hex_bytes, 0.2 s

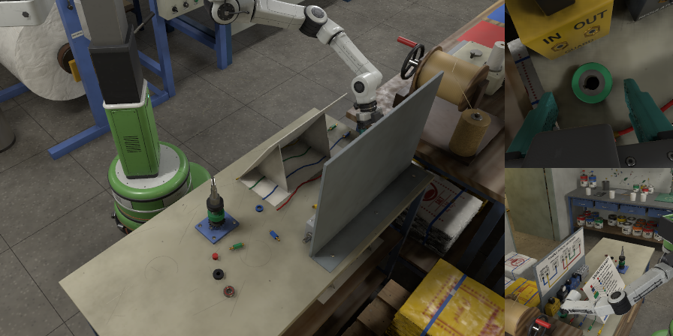R 480 1162 1291, 26 86 -44, -86 0 -51, 76. Base. Camera 1231, 0 72 70, 100 0 0

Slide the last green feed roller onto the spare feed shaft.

802804872800800800304800800800
